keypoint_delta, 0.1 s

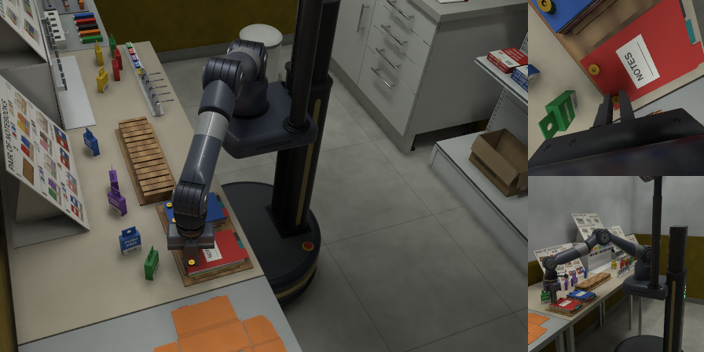R -101 1138 899, 0 100 1, 99 0 10, 14. Base. Camera 1182, 5 68 73, 100 -7 0

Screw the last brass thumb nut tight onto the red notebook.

R500503499486500498516499500 B500500500
